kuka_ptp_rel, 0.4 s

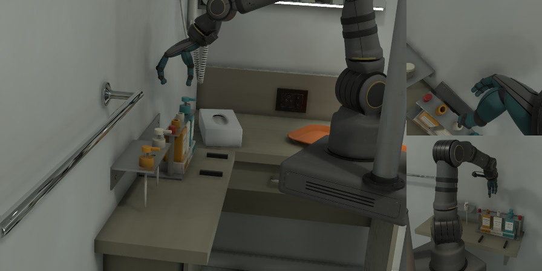R joints -58 7 -41 108 13 31 -13, 489 168 239, 0 -1 -100, 92 39 -1, 52, tips 13 7 105, 18 71 105, 4 72 106. Torso joints 580. Base. Camera -360 1397 571, 50 -81 -30, -84 -54 5

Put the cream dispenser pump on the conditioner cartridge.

PTP_REL {A1 13.05, A2 9.39, A3 11.92, A4 -8.30, A5 24.24, A6 18.59, A7 -49.43}
GRIP(52.1)
